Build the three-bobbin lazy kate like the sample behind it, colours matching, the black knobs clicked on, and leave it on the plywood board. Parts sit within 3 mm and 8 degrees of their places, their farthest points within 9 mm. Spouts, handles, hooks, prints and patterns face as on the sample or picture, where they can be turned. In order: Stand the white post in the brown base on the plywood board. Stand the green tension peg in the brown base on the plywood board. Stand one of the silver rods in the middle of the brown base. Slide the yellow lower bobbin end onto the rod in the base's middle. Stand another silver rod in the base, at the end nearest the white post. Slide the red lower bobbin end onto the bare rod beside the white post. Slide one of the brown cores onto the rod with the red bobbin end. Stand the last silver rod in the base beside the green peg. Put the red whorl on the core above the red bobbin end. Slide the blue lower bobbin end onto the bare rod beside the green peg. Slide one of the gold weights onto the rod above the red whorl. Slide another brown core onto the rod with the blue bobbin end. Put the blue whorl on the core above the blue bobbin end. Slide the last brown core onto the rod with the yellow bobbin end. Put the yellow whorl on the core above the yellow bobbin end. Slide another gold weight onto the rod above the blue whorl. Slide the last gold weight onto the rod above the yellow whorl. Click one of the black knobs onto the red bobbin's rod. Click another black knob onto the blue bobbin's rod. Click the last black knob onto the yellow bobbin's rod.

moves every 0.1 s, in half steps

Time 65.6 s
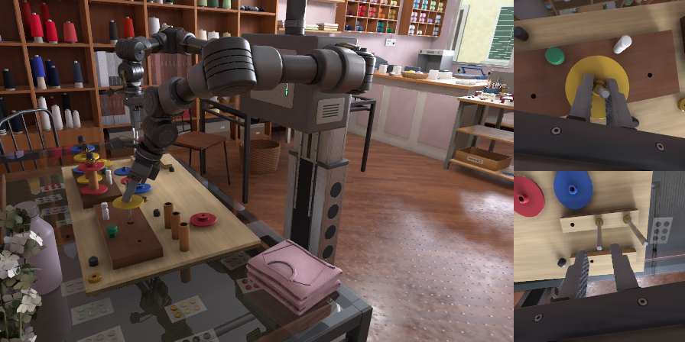C521 R382591604500600500440500580028e411507654 L415609472454589493486500599016e486515440

L502570500
L502558500
L502542500
L502530500
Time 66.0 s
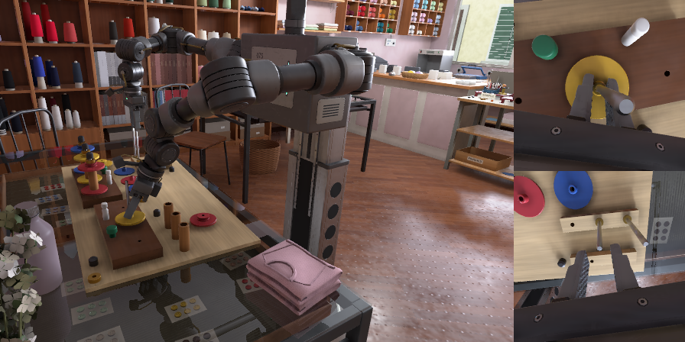C521 R382591604500600500440500580028e411507654 L415620472454589493486500599016e486524441

L500514500
hold
hold
R500516500
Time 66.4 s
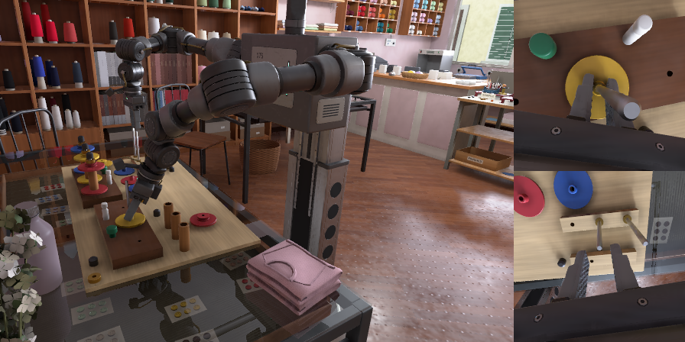C521 R382591604500600500440500580028e411507653 L415621472454588493486500599016e486526441

R500534500
R502548500
R502554500
R500550500
